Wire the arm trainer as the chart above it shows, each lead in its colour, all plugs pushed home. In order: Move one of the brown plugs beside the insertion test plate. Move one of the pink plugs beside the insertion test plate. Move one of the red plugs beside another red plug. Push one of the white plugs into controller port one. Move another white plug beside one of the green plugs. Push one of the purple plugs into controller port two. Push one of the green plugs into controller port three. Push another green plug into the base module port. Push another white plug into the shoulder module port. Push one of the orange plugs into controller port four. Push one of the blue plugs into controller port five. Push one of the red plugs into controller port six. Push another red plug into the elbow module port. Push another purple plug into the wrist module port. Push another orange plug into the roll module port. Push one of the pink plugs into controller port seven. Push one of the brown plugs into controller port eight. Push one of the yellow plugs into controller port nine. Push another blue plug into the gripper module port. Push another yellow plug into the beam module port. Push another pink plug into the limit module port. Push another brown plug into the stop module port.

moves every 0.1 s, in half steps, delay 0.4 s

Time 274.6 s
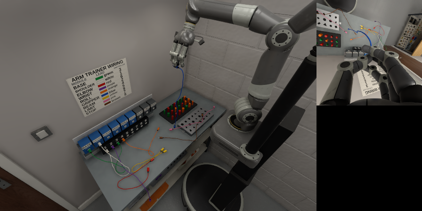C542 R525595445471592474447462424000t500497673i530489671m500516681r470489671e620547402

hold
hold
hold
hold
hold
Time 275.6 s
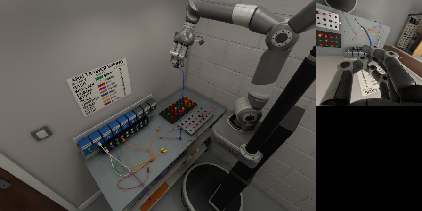C542 R525595445471592474447462424000t500497673i530489671m500516681r470489671e620547402

hold
hold
hold
hold
hold
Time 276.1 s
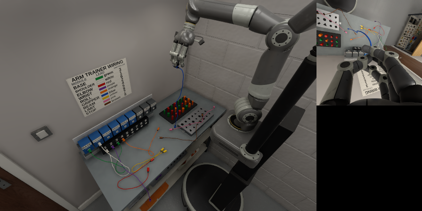C542 R525595445471592474447462424000t500497673i530489671m500516681r470489671e620547402

hold
hold
hold
hold
hold
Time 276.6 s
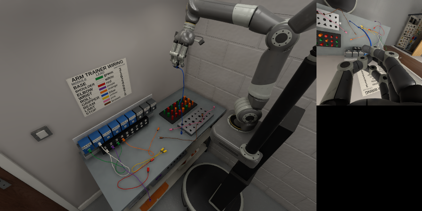C542 R525595445471592474447462424000t500497673i530489671m500516681r470489671e620547402

hold
hold
hold
hold
hold
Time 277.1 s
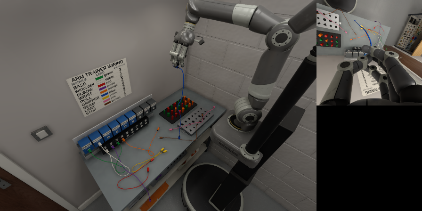C542 R525595445471592474447462424000t500497673i530489671m500516681r470489671e620547402

hold
hold
hold
hold
hold
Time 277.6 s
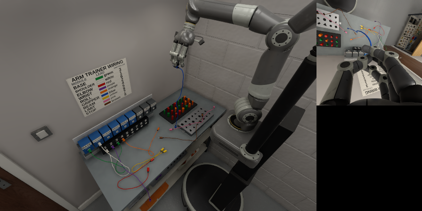C542 R525595445471592474447462424000t500497673i530489671m500516681r470489671e620547402

hold
hold
hold
hold
hold
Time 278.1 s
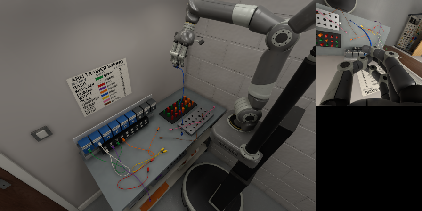C542 R525595445471592474447462424000t500497673i530489671m500516681r470489671e620547402

hold
hold
hold
hold
hold
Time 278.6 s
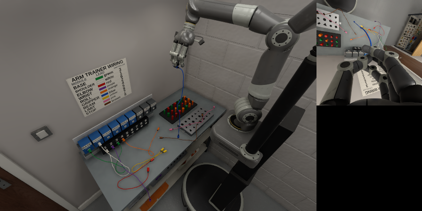C542 R525595445471592474447462424000t500497673i530489671m500516681r470489671e620547402

hold
hold
hold
hold
hold
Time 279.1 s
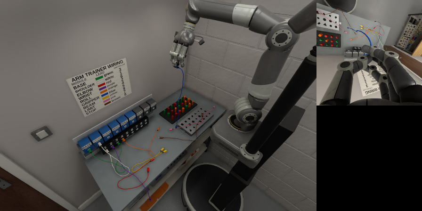C542 R525595445471592474447462424000t500497673i530489671m500516681r470489671e620547402

hold
hold
hold
hold
hold
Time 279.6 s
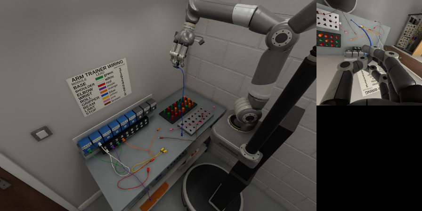C542 R525595445471592474447462424000t500497673i530489671m500516681r470489671e620547402

hold
hold
hold
hold
hold
